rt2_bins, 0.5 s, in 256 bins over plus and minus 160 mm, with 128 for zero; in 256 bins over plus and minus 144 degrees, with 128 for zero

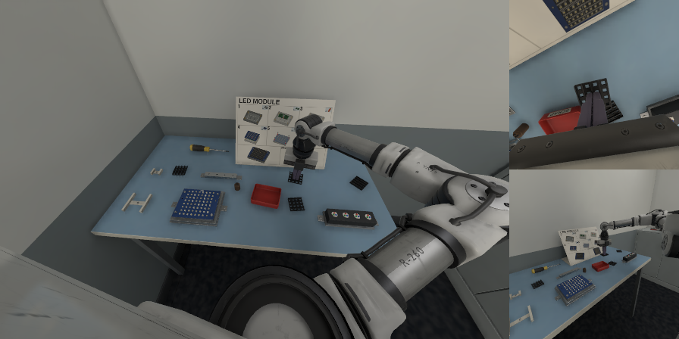R 724 -3 70, 0 -1 -100, 1 -100 1, 1. Base. Camera 246 23 578, 66 20 -72, 29 -96 0

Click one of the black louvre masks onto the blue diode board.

0 78 220 131 128 128 161 255 128 128 128
